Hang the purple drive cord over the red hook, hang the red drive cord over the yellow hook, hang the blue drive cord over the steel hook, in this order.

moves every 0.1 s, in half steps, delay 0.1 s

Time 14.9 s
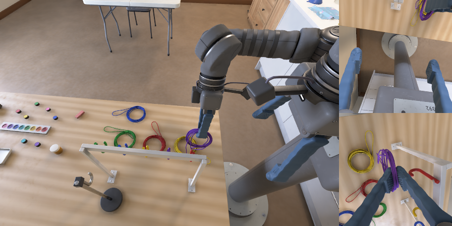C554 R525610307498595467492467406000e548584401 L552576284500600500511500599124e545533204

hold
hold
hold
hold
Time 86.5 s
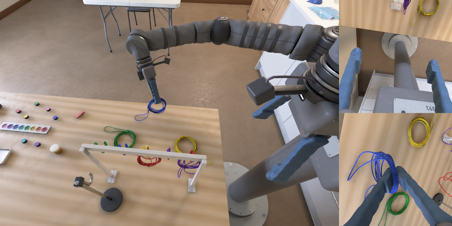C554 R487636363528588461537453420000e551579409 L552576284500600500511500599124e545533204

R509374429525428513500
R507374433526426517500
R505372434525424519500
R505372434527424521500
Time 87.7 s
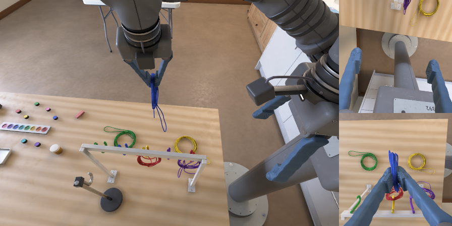C554 R489573329498595530599499511000e552525365 L552576284500600500511500599124e545533204

R498370428525424521500
R497372425525424521500
R490380415522422524500
R482394401517422525500e535468469
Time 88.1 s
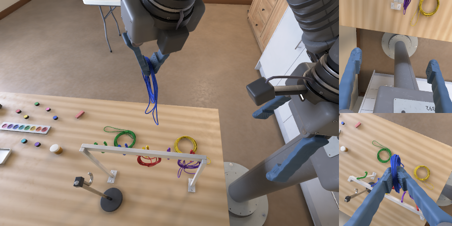C554 R489551317472588537585505552000e561513354 L552576284500600500511500599124e545533204

R468418384510422527500
R458442371505424525500
R448468363498428525500
R442488361493432523500
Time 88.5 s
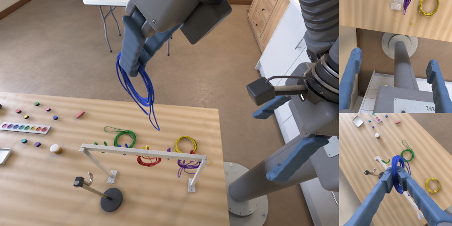C554 R484538298446580524553511584000e565509348 L552576284500600500511500599124e545533204

R439514366492436518500
R440542381491440514500
R448580420496454505500
R460614462501468498500e445568533
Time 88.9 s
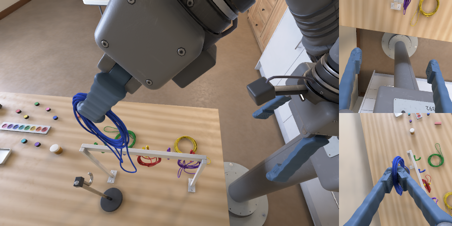C554 R474541277434575500519517597000e561515344 L552576284500600500511500599124e545533204

R470636496506478494500e445570541
R475646511507484492500
R480648517509488490500
R481648519510488489500
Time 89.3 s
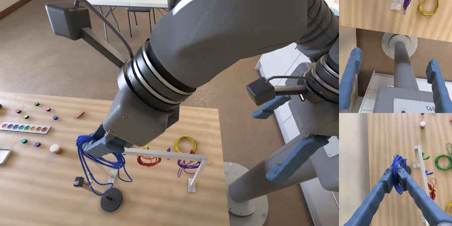C554 R469562275437577494507513599000e553526349 L552576284500600500511500599124e545533204

R479648518511488487500
R479644518511490487500
R479634518508492490500
R480618515507492492500
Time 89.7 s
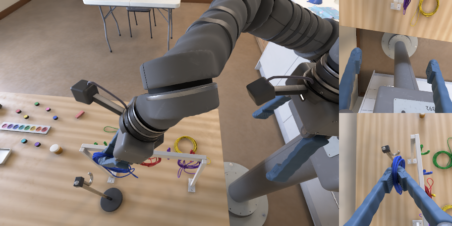C554 R465586279443582495501507600000e547537353 L552576284500600500511500599124e545533204

R481592513
R482568509
R488540504
R493520502
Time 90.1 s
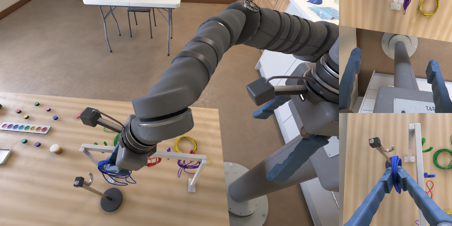C554 R462601280445584495499505600000e544546353 L552576284500600500511500599124e545533204

hold
hold
hold
hold
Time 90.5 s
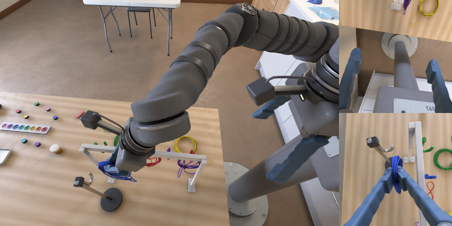C554 R461603281445584495499505600000e543548353 L552576284500600500511500599124e545533204

hold
hold
hold
hold
